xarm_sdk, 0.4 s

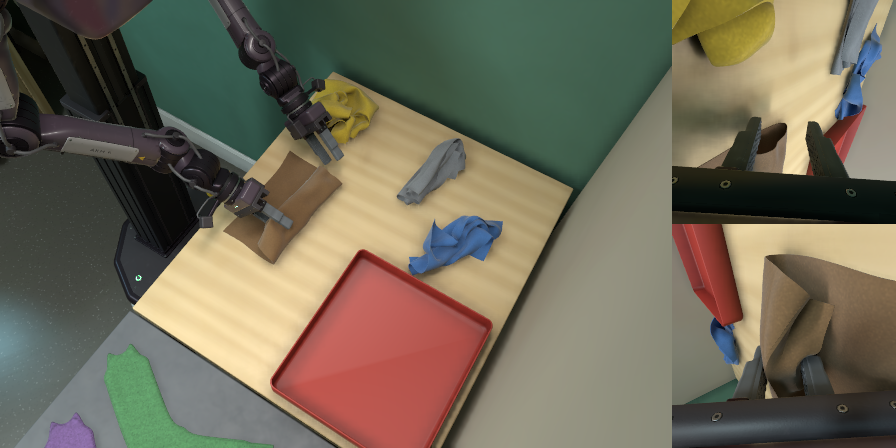R 391 -32 829, 82 17 -55, -55 0 -83, 28. L 389 169 840, 78 -17 -60, 61 0 79, 43. Base. Camera 799 -510 1957, -24 42 -88, 85 53 2
right.set_servo_cartesian([391.3, -32.0, 828.7, -123.2, 5.3, -81.9])
right.set_gripper_position(219)
left.set_servo_cartesian([388.9, 168.6, 839.8, 127.1, 5.7, 82.1])
left.set_gripper_position(332)
base.move(0.0, 0.0, 0.0)

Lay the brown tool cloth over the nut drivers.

right.set_servo_cartesian([391.3, -32.3, 826.5, -123.5, 5.5, -81.9])
right.set_gripper_position(217)
left.set_servo_cartesian([382.4, 161.4, 866.2, 130.8, 5.0, 84.3])
left.set_gripper_position(486)
base.move(-0.1, -0.1, 0.0)
